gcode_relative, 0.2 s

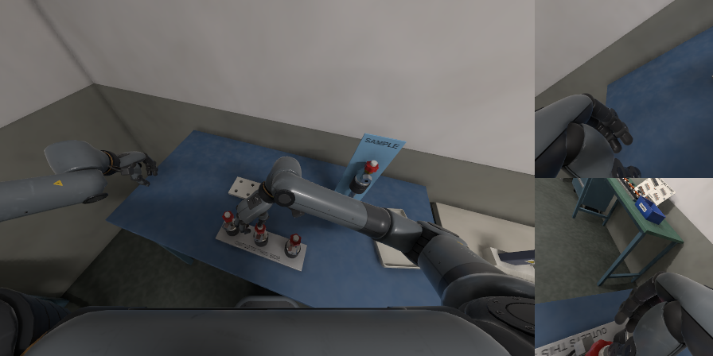R 352 44 161, 0 -1 -100, -34 94 -1, 23, tips 17 27 123, 25 66 124, 6 67 125, -13 40 66. L 498 401 223, 0 0 -100, -100 1 0, 27, tips 17 -25 124, 25 -68 124, 6 -69 124, -13 -40 67. Base. Head 0 52. Camera 124 0 696, 62 0 -79, 0 -100 0

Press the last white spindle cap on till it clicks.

T1 G91 G1 X1.0 Y-0.2 Z7.2 A0.0 B0.0 C0.0 S25.2
